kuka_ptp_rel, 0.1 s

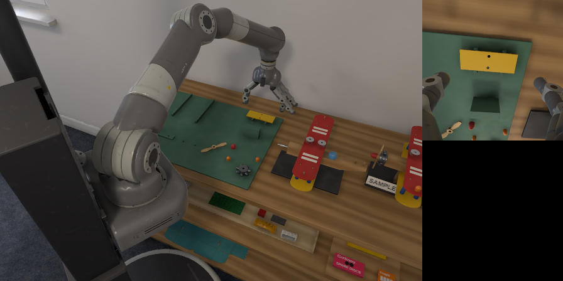R joints -37 64 -30 61 10 73 45, 716 270 861, 0 -1 -100, 55 -84 1, 132, tips 0 -79 176, 30 122 159, 0 77 179, -30 125 157. Torso joints 773. Base. Camera -50 -518 1636, 40 63 -67, 84 -55 -2

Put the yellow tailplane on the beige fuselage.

PTP_REL {A1 0.04, A2 0.70, A3 0.13, A4 -0.46, A5 0.63, A6 -0.48, A7 1.13}
GRIP(133.1)
